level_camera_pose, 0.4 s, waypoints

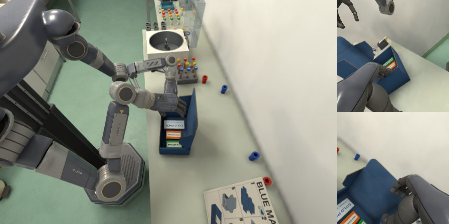R 13 544 379, 25 97 5, 94 -25 21, 53, tips 15 12 124, 21 80 125, 4 81 125, -13 81 122, -27 82 110. L -8 771 604, 0 96 -29, 3 29 96, 96, tips 15 12 123, 20 -107 124, 4 -110 124, -13 -107 122, -28 -105 102. Base. Camera 838, 0 82 57, 100 0 0
R503636345525597505594475521053t500500500i500500500m500500500r500500500l500500500 L498693401500596471503529596096t500500500i500500500m500500500r500500500l500500500 B500500500

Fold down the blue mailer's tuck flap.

R518629346529595507593470522047t500502500i500499500m500498500r500499500 L498695401499597474503526596090i501502501m500507502
